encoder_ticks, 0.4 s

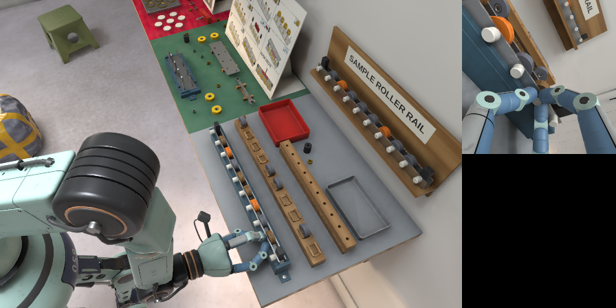R joints 29 57 127 -28 -94 59, 498 -170 65, 99 -2 -14, 6 -87 49, 6, tips 0 -11 144, 7 4 142, -10 9 144. Torso joints 272. Base. Camera 362 -402 778, 19 55 -81, 92 -39 -5
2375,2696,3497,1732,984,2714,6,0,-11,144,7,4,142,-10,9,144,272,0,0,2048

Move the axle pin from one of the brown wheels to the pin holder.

2385,2700,3513,1720,974,2700,0,0,4,136,-10,-6,130,11,-7,129,272,0,0,2048
